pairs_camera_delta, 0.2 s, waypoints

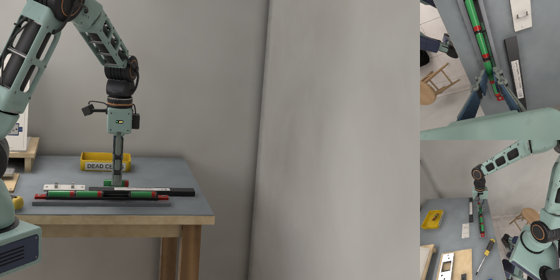R -239 93 1798, -7 97 21, -15 -22 96, 17. Base. Camera 566, 6 -97 -22

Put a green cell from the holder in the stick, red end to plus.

position x=+0 y=+4 z=+1 rotation rx=+0.1 ry=-0.6 rz=-0.4 grip=-17 | base forward=+0 left=+0 turn_left=+0.0
